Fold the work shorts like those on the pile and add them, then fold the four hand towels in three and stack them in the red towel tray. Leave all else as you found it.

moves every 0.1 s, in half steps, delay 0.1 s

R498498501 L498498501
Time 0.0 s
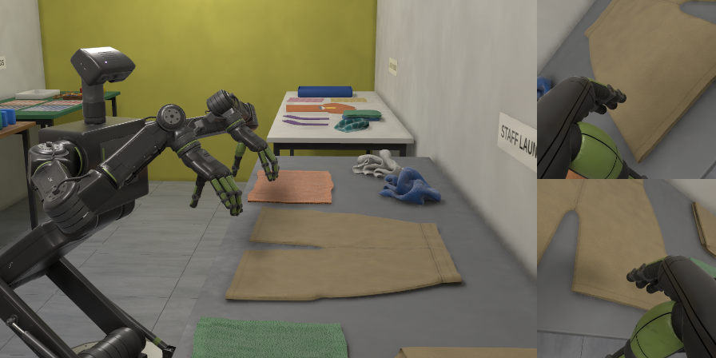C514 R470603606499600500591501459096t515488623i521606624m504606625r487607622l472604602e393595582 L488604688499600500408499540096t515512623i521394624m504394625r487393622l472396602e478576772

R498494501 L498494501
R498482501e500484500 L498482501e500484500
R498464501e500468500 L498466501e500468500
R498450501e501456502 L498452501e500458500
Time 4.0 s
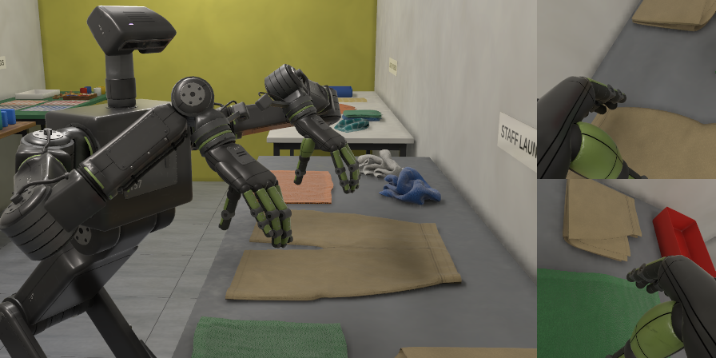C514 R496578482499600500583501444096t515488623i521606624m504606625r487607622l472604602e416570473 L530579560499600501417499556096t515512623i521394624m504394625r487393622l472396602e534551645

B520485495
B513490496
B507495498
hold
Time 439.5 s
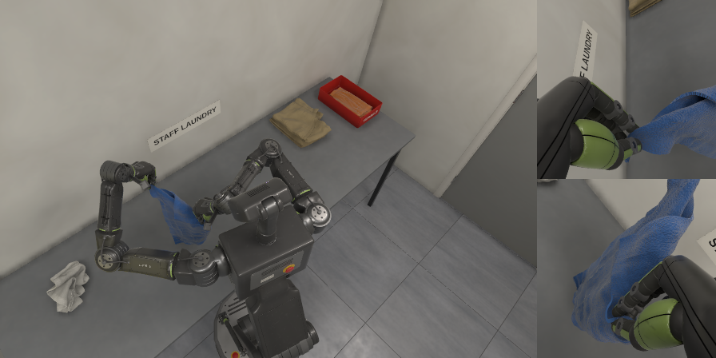C554 R461821437500600500412500548000t515538625i521552626m506553626r487547622l472549609e527778493 L411791459500600500454500411000t516461625i522445627m503449627r487453622l472451609e393797393

B516439487
B515443487
B513448489
B512454490
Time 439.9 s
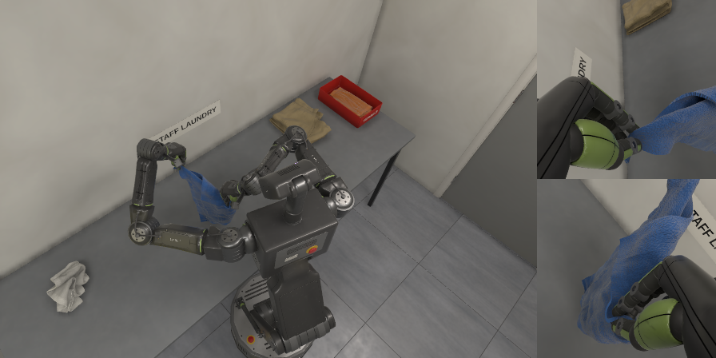C554 R481821455500600500414500551000t515538625i521552626m506553626r487547622l472549609e546778506 L432791479500600500450500413000t516461625i522445627m503449627r487453622l472451609e409797410

B510460491
B509467493
B507474495
B505482496
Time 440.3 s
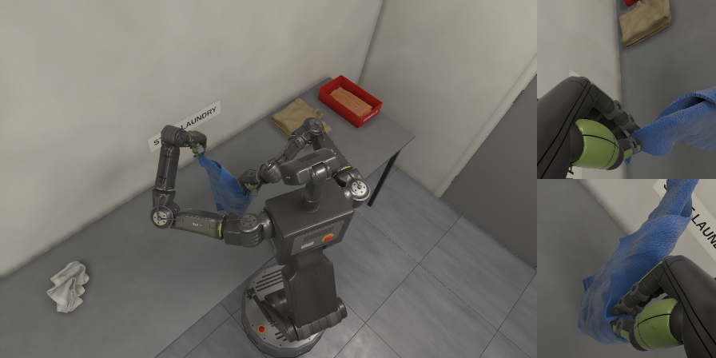C554 R499821470499600500415499553000t515538625i521552626m506553626r487547622l472549609e565778519 L450791494499600500448499415000t516461625i522445627m503449627r487453622l472451609e426797427

B502491497
hold
hold
hold
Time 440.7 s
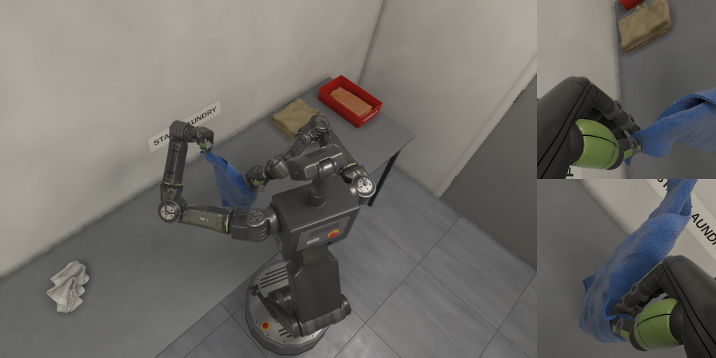C554 R502821472500600500416499554000t515538625i521552626m506553626r487547622l472549609e568778520 L454791497499600500447499415000t516461625i522445627m503449627r487453622l472451609e428797429

hold
hold
hold
hold
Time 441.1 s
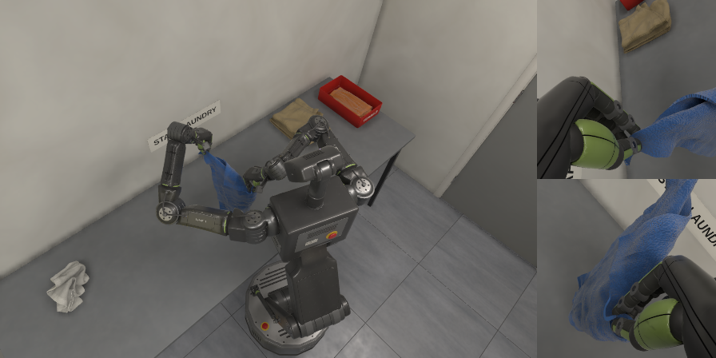C554 R501821472500600500416500554000t515538625i521552626m506553626r487547622l472549609e568778520 L453791497500600500447500415000t516461625i522445627m503449627r487453622l472451609e428797429

hold
hold
R502498498 L502498498
hold
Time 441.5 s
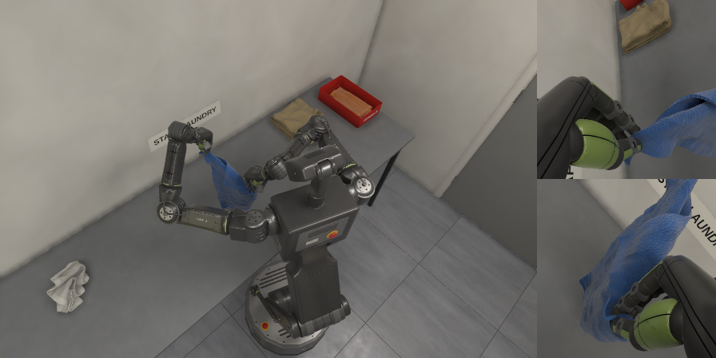C554 R501821472500600500416500554000t515538625i521552626m506553626r487547622l472549609e568778520 L453791497500600500447500415000t516461625i522445627m503449627r487453622l472451609e428797429

hold
hold
hold
hold
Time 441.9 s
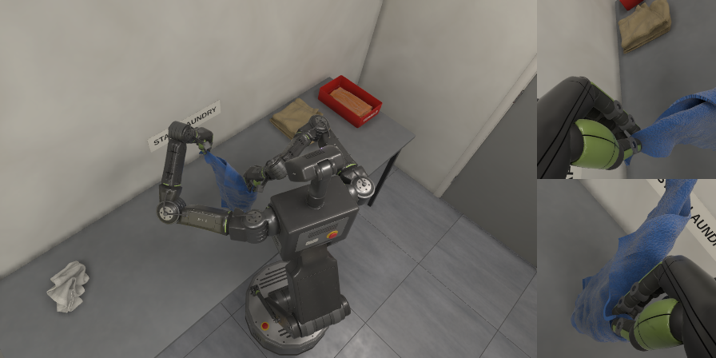C554 R501821472500600500416500554000t515538625i521552626m506553626r487547622l472549609e568778520 L453791497500600500447500415000t516461625i522445627m503449627r487453622l472451609e428797429

hold
hold
hold
hold
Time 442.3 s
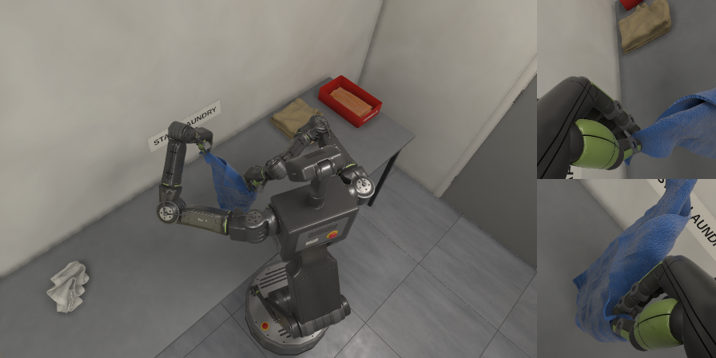C554 R501821472500600500416500554000t515538625i521552626m506553626r487547622l472549609e568778520 L453791497500600500447500415000t516461625i522445627m503449627r487453622l472451609e428797429

hold
hold
hold
hold
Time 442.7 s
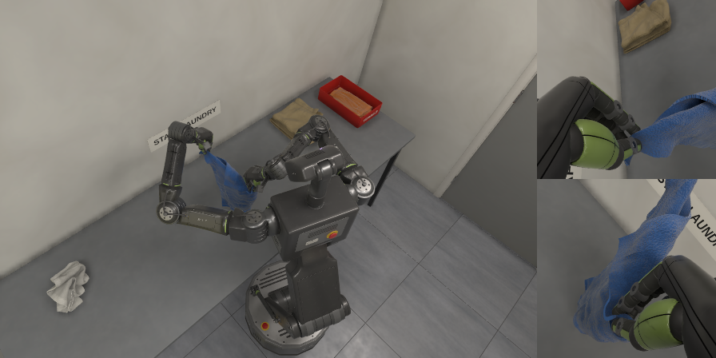C554 R501821472500600500416500554000t515538625i521552626m506553626r487547622l472549609e568778520 L453791497500600500447500415000t516461625i522445627m503449627r487453622l472451609e428797429

hold
hold
hold
hold
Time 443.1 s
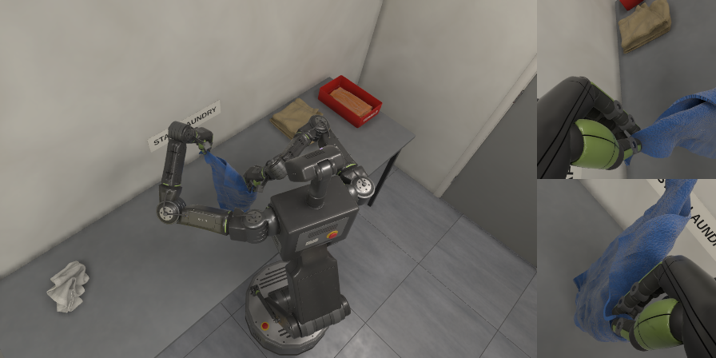C554 R501821472500600500416500554000t515538625i521552626m506553626r487547622l472549609e568778520 L453791497500600500447500415000t516461625i522445627m503449627r487453622l472451609e428797429

hold
hold
hold
hold
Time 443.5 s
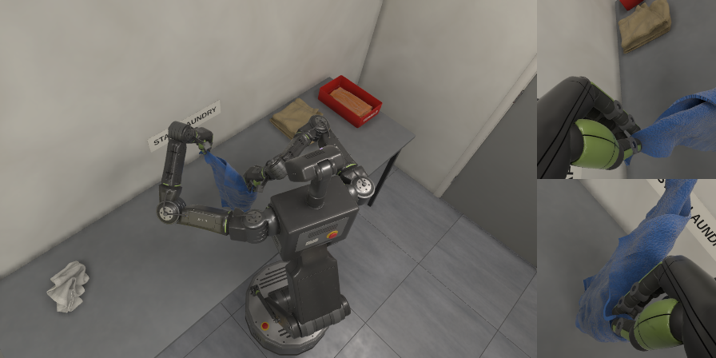C554 R501821472500600500416500554000t515538625i521552626m506553626r487547622l472549609e568778520 L453791497500600500447500415000t516461625i522445627m503449627r487453622l472451609e428797429

hold
hold
hold
hold
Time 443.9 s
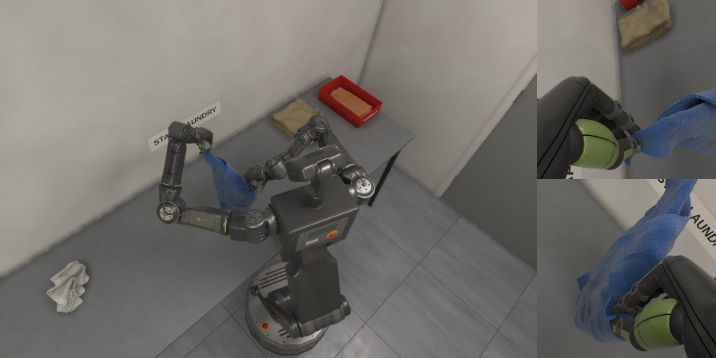C554 R501821472500600500416500554000t515538625i521552626m506553626r487547622l472549609e568778520 L453791497500600500447500415000t516461625i522445627m503449627r487453622l472451609e428797429

hold
hold
hold
hold
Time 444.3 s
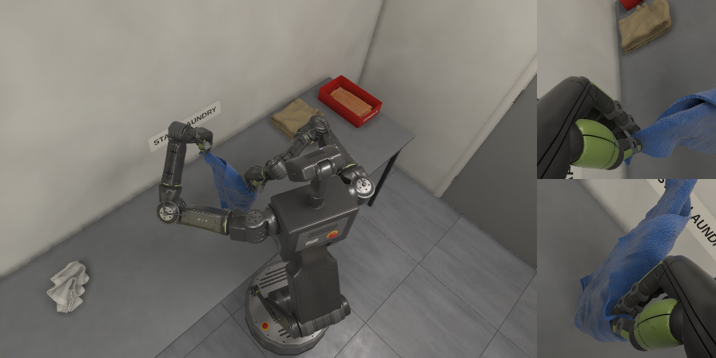C554 R501821472500600500416500554000t515538625i521552626m506553626r487547622l472549609e568778520 L453791497500600500447500415000t516461625i522445627m503449627r487453622l472451609e428797429

hold
hold
hold
hold
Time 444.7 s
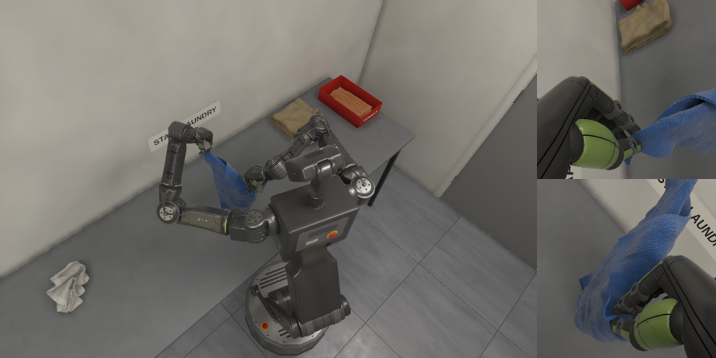C554 R501821472500600500416500554000t515538625i521552626m506553626r487547622l472549609e568778520 L453791497500600500447500415000t516461625i522445627m503449627r487453622l472451609e428797429

hold
R506498499500504500500e500490498 L506496499
R508498499500508500500e500482496 L508496499
R510500499500510500500e502476496 L508496499500498500500
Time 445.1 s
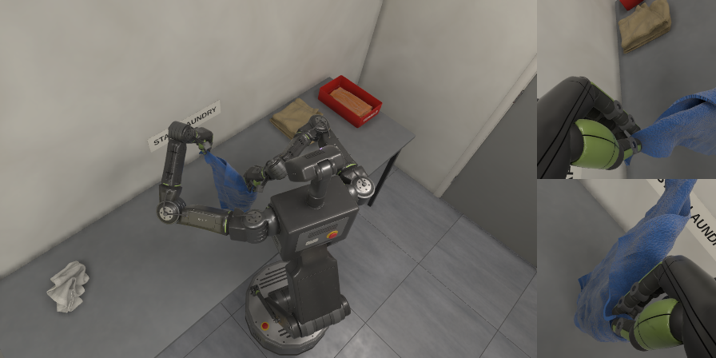C554 R501821472500600500416500555000t515538625i521552626m506553626r487547622l472549609e568777520 L453791497500600500447500415000t516461625i522445627m503449627r487453622l472451609e428797429

R512500499500512500500e501476494 L510496499
R512498501500514500500e501476494 L510498499
R512500499500514500500e499476492 L510498499500498500500
R514500499500516500500e499468488 L512496499
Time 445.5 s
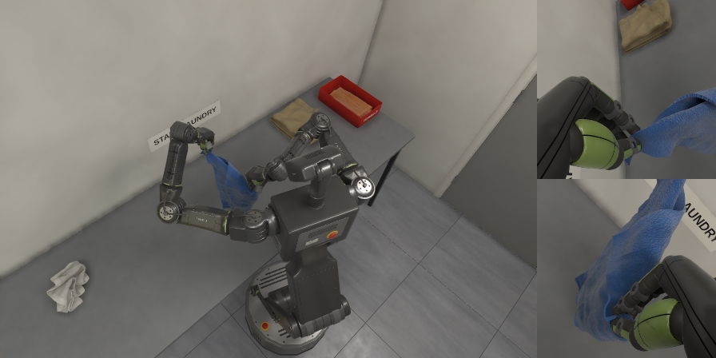C554 R503821472500600501422499562000t515538625i521552626m506553626r487547622l472549609e568772519 L455791497500600500448500414000t516461625i522445627m503449627r487453622l472451609e428797429

R516500500500520500500e500458484 L514496499500498500500
R518498500500522500500e500454480 L514498499500498500500
R518498502500524498500e498454478 L516498498500496500500
R520500502498528498500e498454476 L518498498
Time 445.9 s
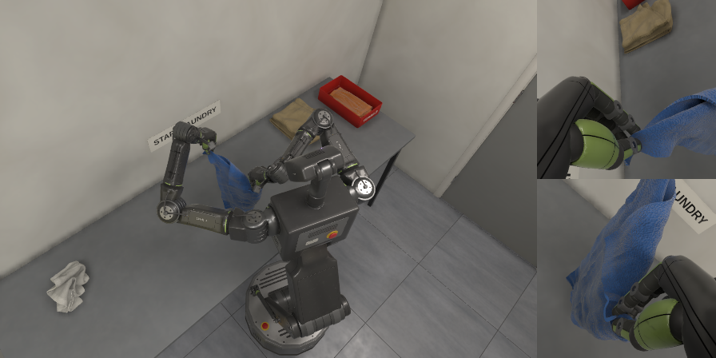C554 R506821473499600501433499574000t514538625i521551626m506553626r487547622l472549609e569761514 L457792497500600499450499413000t516461625i522445627m503449627r487453622l472451609e428797430

R520500502498530500500e497454470 L518498500500496500500
R524500502500532500500e497458470 L518498500500496500500
R524500502500534500500e493470473 L520496500500496500500
R524500500500534500500e493472473 L522498498500496500500
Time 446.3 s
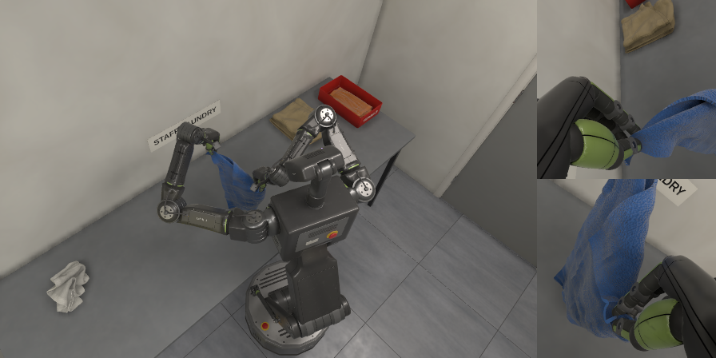C554 R509821473500600500449500586000t514538625i521551626m506553626r487547622l472549609e569753510 L460792497500600499452500412000t516461625i522445627m503449627r487453622l472451609e428797430

R526500502500536498500e493468469 L520498498500496500500
R526500502500536498500e492476475 L520498500500494500500
R524500502500536500500m499488494e492488483 L522498500
R524500502500536500500 L522498500500496500500
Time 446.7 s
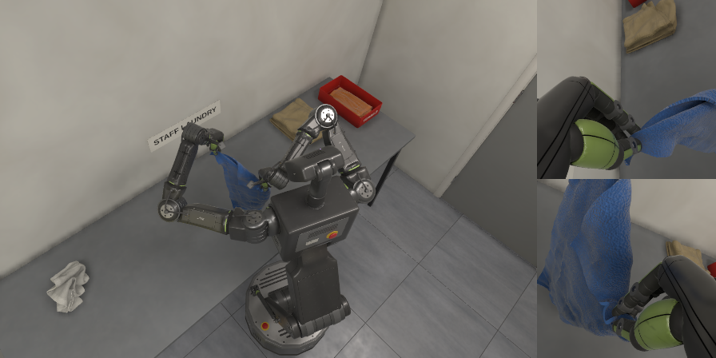C554 R514821474500600501473499596000t514538625i521551626m506554626r487547622l472549609e567747504 L465792497500600500455500410000t516461625i522445627m503449627r487453622l472451609e428797432

R524500502500534500500 L520496500502496500500
R524500502498532500500 L520496500502496500500
R522500502498530498500 L518498498500496500500
R520500502500528498500 L516498498500496500500
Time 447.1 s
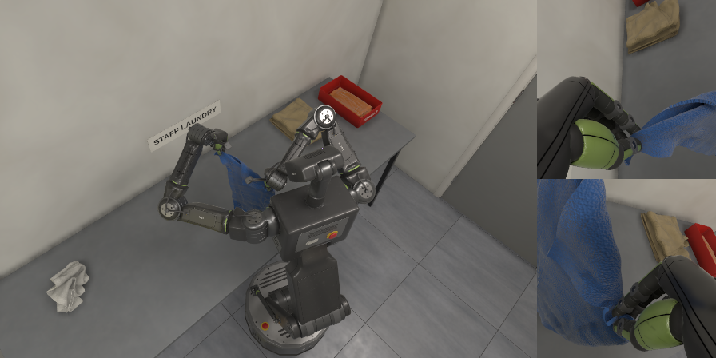C554 R519821475500600500502500600000t513539625i521550626m504554626r487547622l472549609e566746502 L469792497500600500458500409000t516461625i522445627m503449627r487453622l472451609e429797433

R520500500500526500500 L516496500500496500500
R518500500500524500500 L516496500
R516500502500522500500 L514496499500498500500
R514500499500518500500 L510498499500498500500
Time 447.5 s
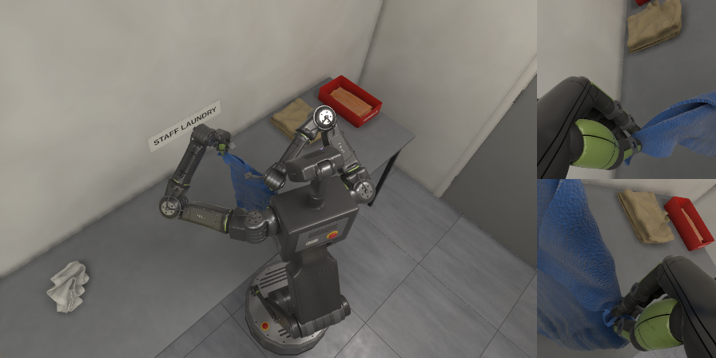C554 R522821476500600500521500598000t513539625i521550626m504554626r487547622l472549609e565745501 L472792497500600500461500408000t516461625i522445627m503449627r487453622l472451609e429797435

R514500499500516500500 L510498499500498500500
R512500499500514498500 L510498499500498500500
R510498499500512500500 L508496499
R510500499498510500500 L506496499500498500500
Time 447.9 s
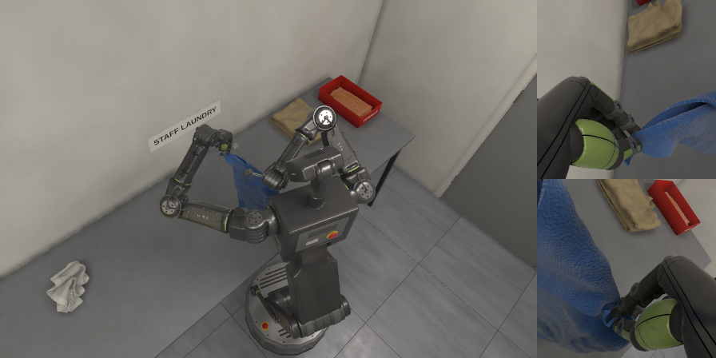C554 R524821476500600501532499595000t513539625i521550625m504554626r487547622l472549609e565745500 L474793497500600500462500408000t516461625i522445627m503449627r487453622l472451609e429796435

R510500501498508500500 L506496499
R508500499500506500500
hold
hold
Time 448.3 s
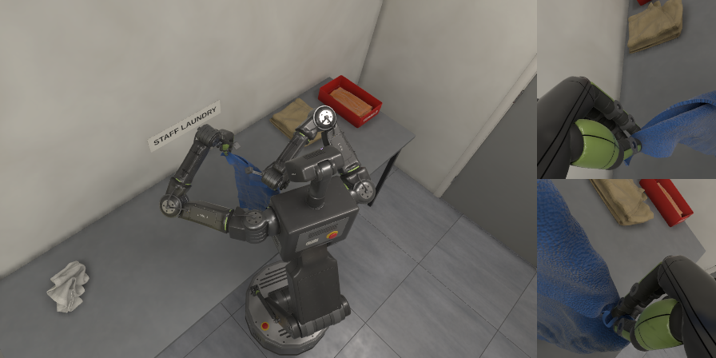C554 R525821476500600500537500593000t513539625i521550625m504554626r487547622l472549609e565745500 L475793497500600500462500407000t516461625i522445627m503449627r487453622l472451609e429796435

hold
hold
hold
hold
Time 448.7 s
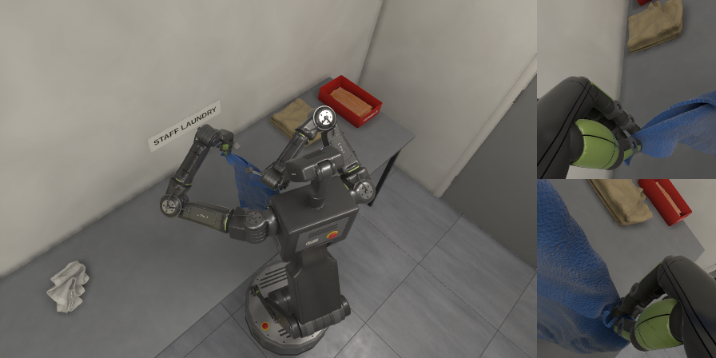C554 R525821476500600500538500593000t513539625i521550625m504554626r487547622l472549609e565745500 L475793497501600500462500407000t516461625i522445627m503449627r487453622l472451609e429796435

hold
hold
hold
hold
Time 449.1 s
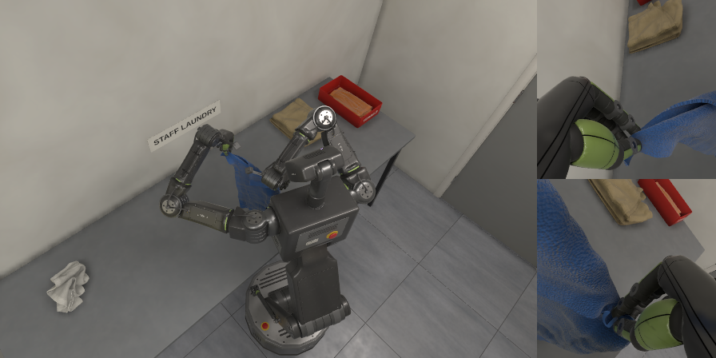C554 R525821476500600500538500593000t513539625i521550625m504554626r487547622l472549609e565745500 L475793497501600500462500407000t516461625i522445627m503449627r487453622l472451609e429796435

hold
hold
hold
hold
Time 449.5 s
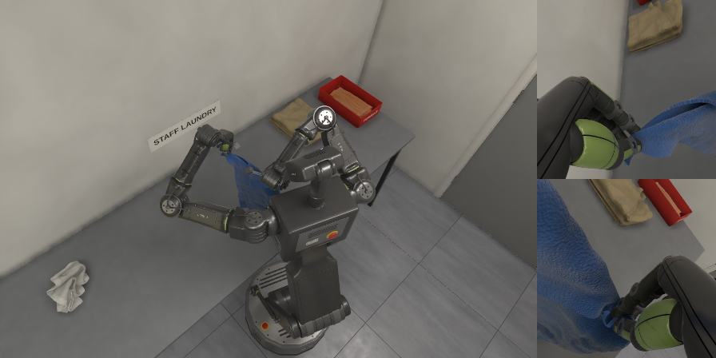C554 R525821476500600500538500593000t513539625i521550625m504554626r487547622l472549609e565745500 L475793497501600500462500407000t516461625i522445627m503449627r487453622l472451609e429796435

hold
hold
R515518534 L513524533500498502500
R524538567498498498500 L524552567
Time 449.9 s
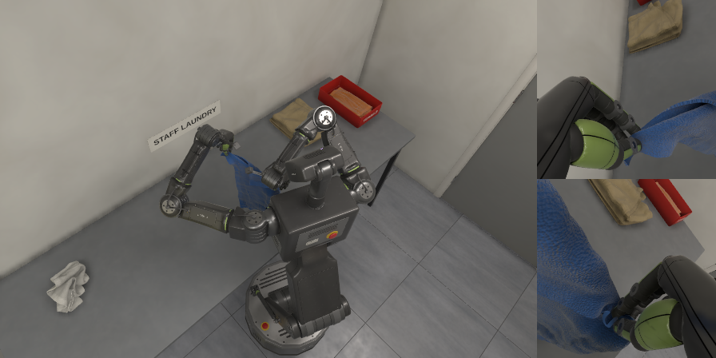C554 R525822477500600501537500593000t513539625i521550625m504554626r487547622l472549609e567745502 L475793498500600500463500407000t516461625i522445627m503449627r487453622l472451609e430797437

R521560576e524564569 L523574575
R513574570e511602577 L516584568
R506578561e512600565 L508586561502500500500
R506574559e520572546 L508582559
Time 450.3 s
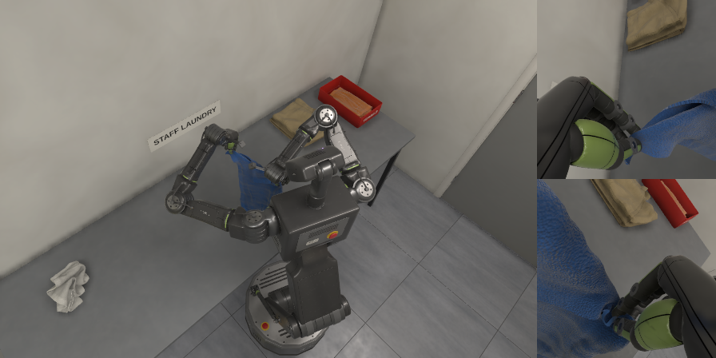C554 R529834491501600499537500593000t513539625i521550625m504554626r487547622l472549609e570758514 L479808512500600499463499407000t516461625i522445627m503449627r487453622l472451609e433804442

R510572561502500502500e527550535 L512578559
R516572566 L516576564
R520570568e535554531 L520572566
R524572569 L522570568
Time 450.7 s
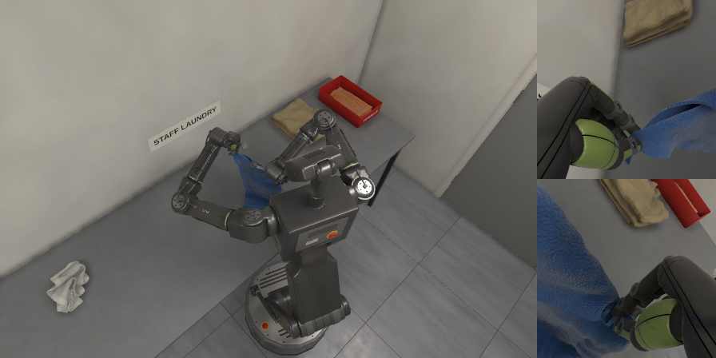C554 R531852506501600500537500593000t513539625i521550625m504554626r487547622l472549609e577773524 L481828527500600500463500407000t516461625i522445627m503449627r487453622l472451609e438814449

R526574567 L524568565
R528572563e544556524 L526570561
R529570559500498500500e554578525 L529566559
R531568557500496500500e560576522 L531564555
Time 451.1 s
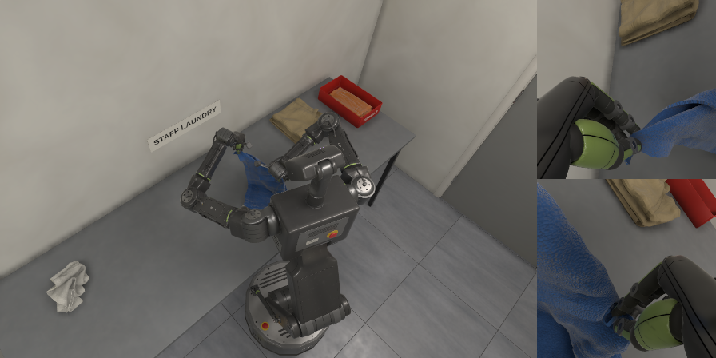C554 R535866519501600499537500593000t513539625i521550625m504554626r487547622l472549609e584782528 L486842540500600500463499407000t516461625i522445626m503449627r487453622l472451609e444819455

R531566553502492502500e551556513 L533564557e526514521
R530562545502490502500e537538508 L533566557e547520537
R527558537502488500500 L531564557502500500500
R521554532502486500500e532534503 L533568557506500503500
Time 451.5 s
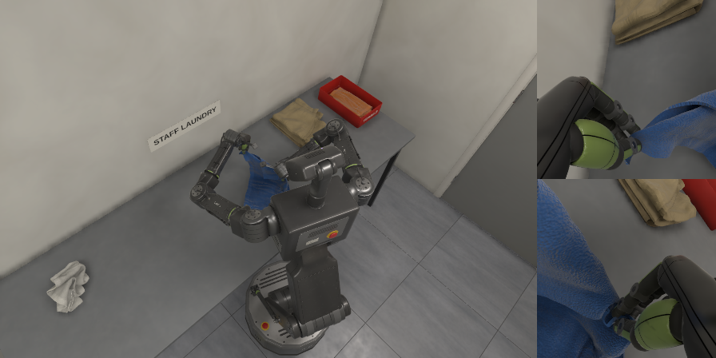C554 R542882531500600499532500595000t513539625i521550625m504554626r487547622l472549609e595795531 L493859554500600500463500407000t516461625i522445626m503449627r487453622l472451609e456825465

R518548524500486500500e534542501 L531574555510498505500
R515536515500486500500e530530501 L531572555514500505500
R509522511502488500500 L529570553518500506500
R506514505502490500500 L527566551521500508500
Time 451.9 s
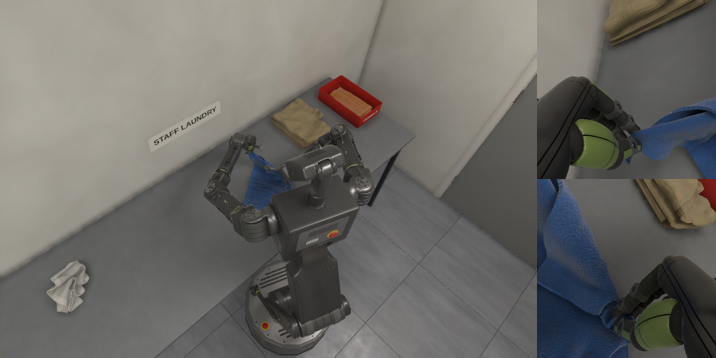C554 R546891536501600499522500598000t513539625i521550625m504553626r487546622l472549609e601802531 L500875567497600506463505407000t516461625i522445626m503449627r487453622l472451609e468830471

R504508502500492500500 L524560544521500508500
R504504500500494500500 L519552536519500508500
L513540527518498506500
L510526519512498503500
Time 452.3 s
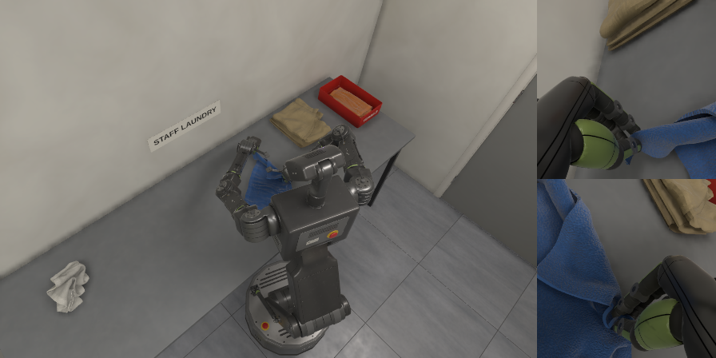C554 R546893537501600500517500599000t513539625i521550625m504553626r487546622l472549609e602802531 L504887576492598519462514409000t516461625i522445626m503449627r487453622l472451609e477833473

L505510509506500503500
hold
L500496498502500500500
hold
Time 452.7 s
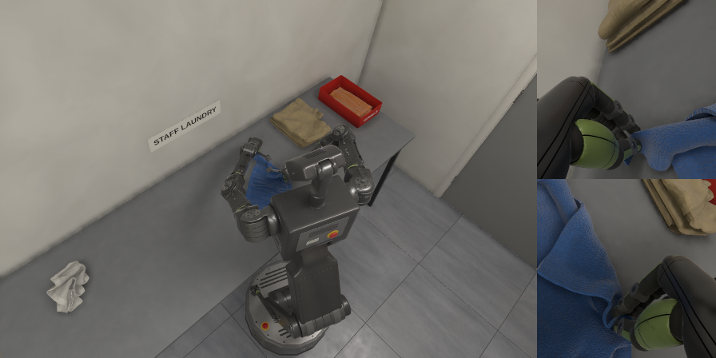C554 R546893537501600500517500599000t513539625i521550625m504553626r487546622l472549609e602802531 L505891579490597524462518409000t516461625i522445626m503449627r487453622l472451609e481834474

Rt506533484i498481491r500501500 Lt504465483l500499500
Rt505522490i499491496m500497497r500508501l498506501 Lt502477490i499511495m501504496r500493501l498493501
Rt503497498i500510500m500511499r498521501l497517502 Lt500502498i499493499m501488499r499484501l498484502
Rt502480500i500522500m500521499r499525501l499524500 Lt499520500i499483500m501475501r500475500l500473500
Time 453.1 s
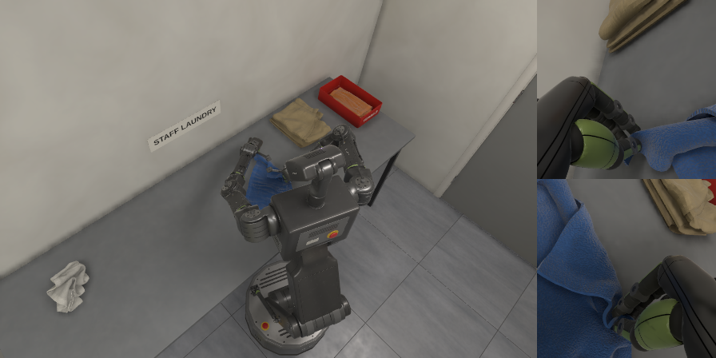C554 R546893537501600500517500599000t513539624i521551625m504556625r487554623l470556611e602802531 L506891579490597524462518409001t516460625i522443626m503445626r487446622l471445610e481834474

Rt502477501i500526500m500520500r500523500l502521499 Lt499524500i499479499m502481500r500481500
R500498496500500502500t501476501i499523499m500515500r502511499 Lt500522500i500483499m501487499r501490499
Rt501484499i499517498m500506500r501506499l502507499 Lt500509499i500492499m500495498r501493499l501494499
Rt500497499i499510498m500501500r501502499 Lt500501500i500499500
